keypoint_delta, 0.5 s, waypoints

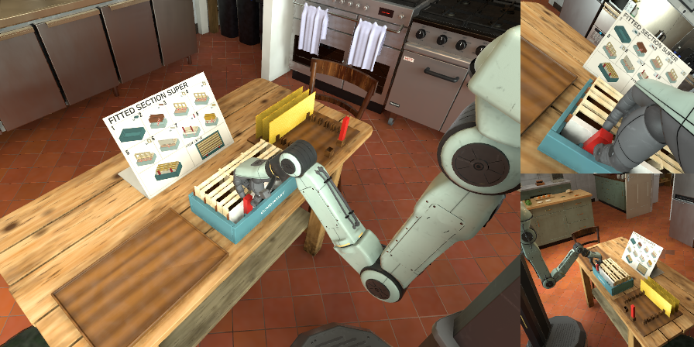R -17 734 666, -5 100 4, -75 -7 66, 12, tips 19 34 149, 21 79 150, 8 52 89, -13 48 79. Base. Camera 871, 2 69 72, 100 -2 0

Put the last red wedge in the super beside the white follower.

R542462548504500498497500504t500499500i500501500m500500500r500500499 B500500500
